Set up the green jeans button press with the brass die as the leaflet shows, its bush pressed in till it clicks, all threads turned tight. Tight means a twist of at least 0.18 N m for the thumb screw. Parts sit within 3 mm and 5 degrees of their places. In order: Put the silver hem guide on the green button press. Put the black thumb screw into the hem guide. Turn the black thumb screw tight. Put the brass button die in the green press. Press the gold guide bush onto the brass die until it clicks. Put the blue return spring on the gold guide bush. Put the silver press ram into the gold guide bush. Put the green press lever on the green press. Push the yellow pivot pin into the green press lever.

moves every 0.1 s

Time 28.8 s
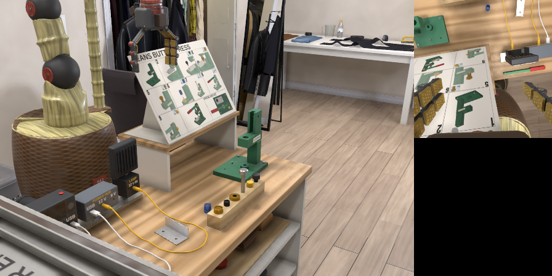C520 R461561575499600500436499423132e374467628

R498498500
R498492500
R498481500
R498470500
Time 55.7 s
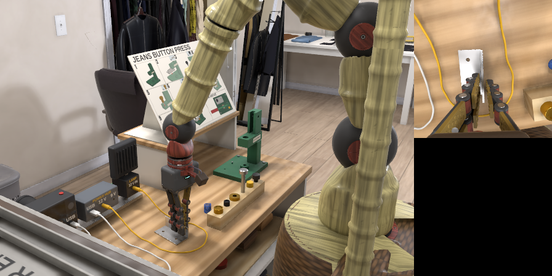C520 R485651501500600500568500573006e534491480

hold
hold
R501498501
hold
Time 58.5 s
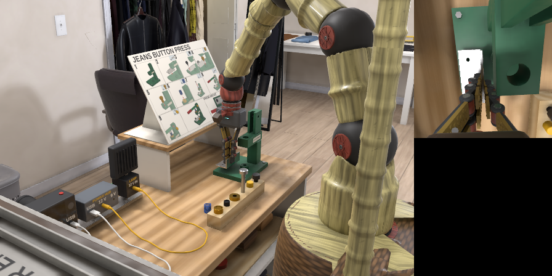C520 R522643595500600500583500445003e554500525

R505500507
R502499501
hold
hold
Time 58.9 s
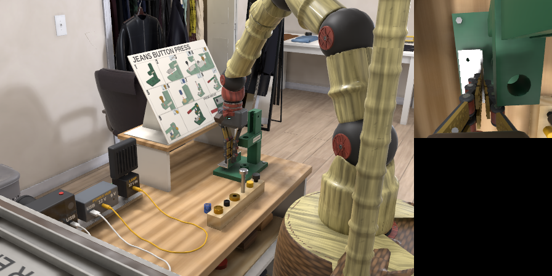C520 R523643596500600500583500445003e554501526

hold
hold
R500498498
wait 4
R502499499
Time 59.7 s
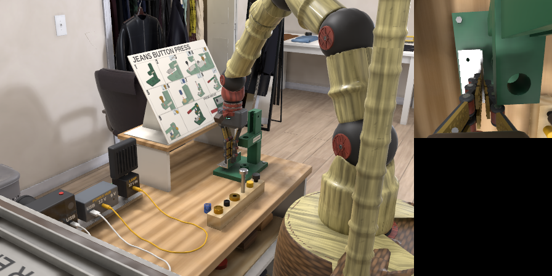C520 R523643596500600500583500445003e554501526

R503501499
R502503498
R501503498
R500503499
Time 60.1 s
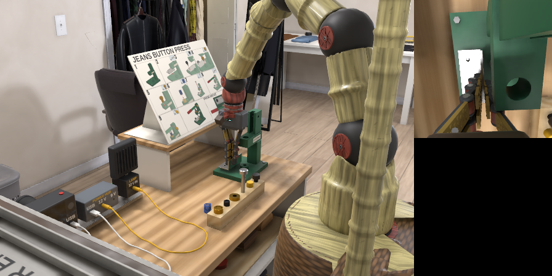C520 R524645596500600500583500445003e554502527

R500503499
R500504498
R500502498
hold
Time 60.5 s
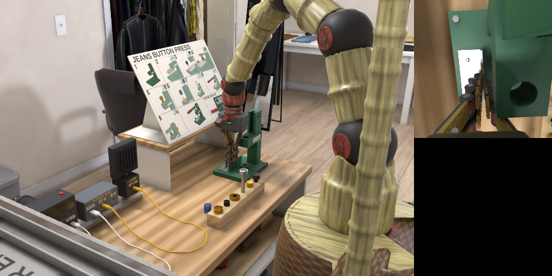C520 R523647596500600500583500445003e554503528

hold
R501498499500499500510
R501498499500499500508
hold
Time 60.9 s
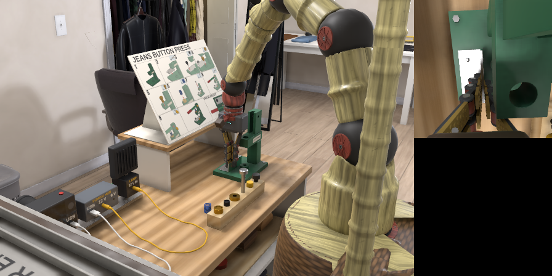C520 R524647596500600500584500446003e554503528

hold
hold
hold
R500497498
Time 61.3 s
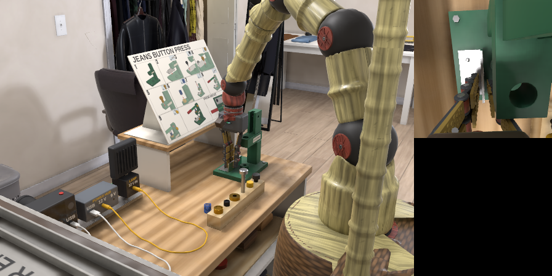C520 R524647596500600500584500446014e554503528

R500487498
R500476498500500500524
R503469494
R507471486500498500500
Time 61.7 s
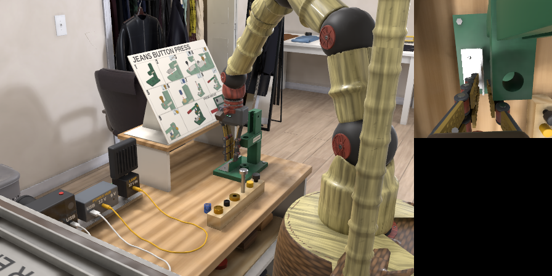C520 R524640595500600500584500446014e556498524

R513475473500496500500
R518480462499494500500
R522485454499493500500
R523488453500493500500
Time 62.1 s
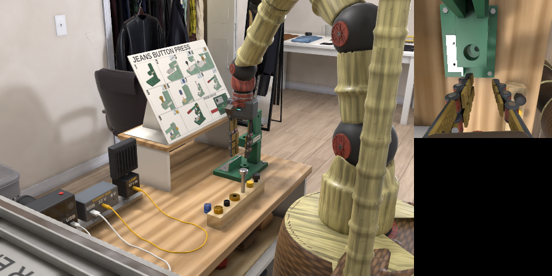C520 R531631581499600501588501452038e562488511

R523491454499494500500
R520492460499494499500
R515494470499495499500
R509496480
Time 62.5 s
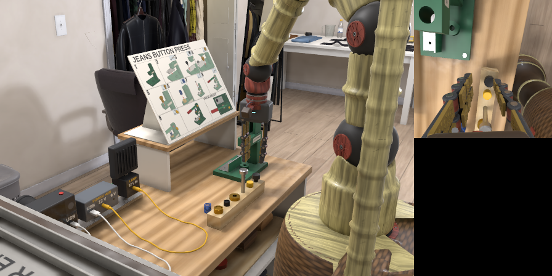C520 R539628565500600501592501460038e568482499

R505497490499499500500
R502498496
hold
hold
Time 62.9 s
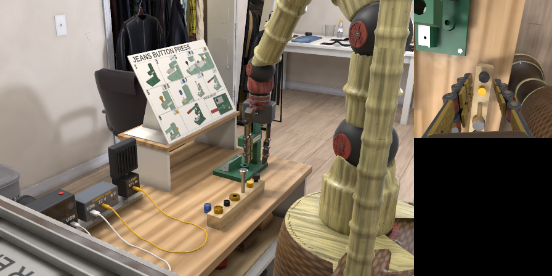C520 R541628562499600500592501461038e569481497

R501508498
R501517496
R501522496
R501519498
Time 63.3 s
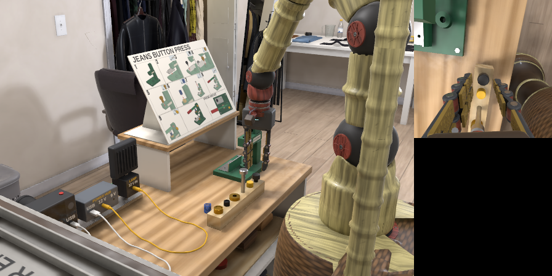C520 R541634562500600500592500461038e567483501

R501517498
R501513498
R501507498
hold
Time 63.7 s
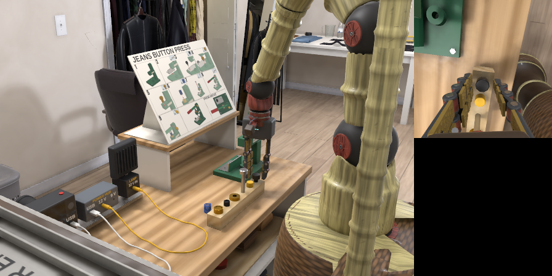C520 R541641561500600500592500461038e565486505

R500498499
R500498499500500499477
hold
hold
